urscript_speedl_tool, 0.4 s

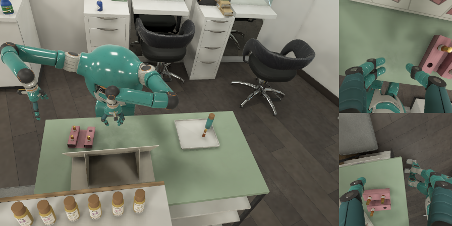R -549 1117 1001, 7 99 8, -8 -7 99, 126, tips 0 -75 145, 12 74 147, -12 74 147. L -162 1157 968, -1 100 1, -95 0 -30, 43, tips 0 31 146, 12 -30 146, -12 -29 147. Base. Camera 1265, 10 73 68, 99 -13 0

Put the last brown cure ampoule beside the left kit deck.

speedl(in_tool([0.000, 0.000, 0.000, 0.00, 0.00, 0.00]), a=5) # right
rq_move(0) # right
set_thumb([0.000, 0.000, 0.000]) # right
set_index([0.000, 0.000, 0.000]) # right
set_middle([0.000, 0.000, 0.000]) # right
speedl(in_tool([0.054, -0.225, -0.012, -0.02, 0.01, -0.02]), a=5) # left
rq_move(166) # left
set_thumb([0.000, 0.000, 0.000]) # left
set_index([0.000, 0.000, 0.000]) # left
set_middle([0.000, 0.000, 0.000]) # left
set_base([0.000, 0.000, 0.000])
